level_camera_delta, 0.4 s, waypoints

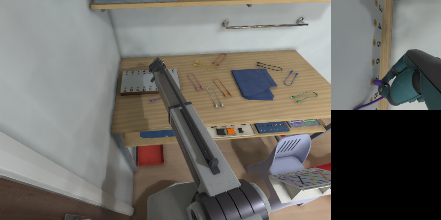R -25 716 895, 52 72 46, -65 -1 76, 0, tips 15 43 122, 16 60 122, 7 36 81, -8 28 67, -17 31 58. Base. Head -5 53. Camera 1606, 0 80 60, 100 0 0

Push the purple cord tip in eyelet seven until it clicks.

R501507499500500500500t504529484i505471488m500499496r500500496l500501499 B500500500
